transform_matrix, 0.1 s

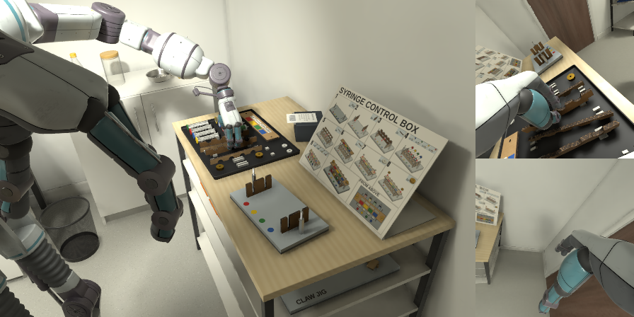R 591 -364 534, 0 0 -100, 100 0 0, 119, tips 21 -14 152, 30 130 154, 6 130 155. L 527 567 38, 0 0 -100, -53 85 0, 2, tips 21 -46 153, 34 -68 155, 9 -68 154. Base. Camera 769 -581 729, -16 82 -54, 99 14 -7
right matrix: -0.001 1.000 0.000 0.591 1.000 0.001 0.002 -0.364 0.002 0.000 -1.000 0.534; gripper: 0.119; thumb: 0.021 -0.014 0.152; index: 0.030 0.130 0.154; middle: 0.006 0.130 0.155
left matrix: -0.849 -0.529 0.003 0.527 -0.529 0.849 0.003 0.567 -0.004 0.001 -1.000 0.038; gripper: 0.002; thumb: 0.021 -0.046 0.153; index: 0.034 -0.068 0.155; middle: 0.009 -0.068 0.154
base: 0.000 0.000 0.000

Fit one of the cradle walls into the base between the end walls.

right matrix: -0.001 1.000 0.001 0.591 1.000 0.001 0.002 -0.364 0.002 0.001 -1.000 0.534
left matrix: -0.849 -0.529 0.003 0.527 -0.529 0.849 0.002 0.567 -0.004 0.000 -1.000 0.056; gripper: 0.000; thumb: 0.022 -0.055 0.150; index: 0.033 -0.064 0.153; middle: 0.008 -0.065 0.152
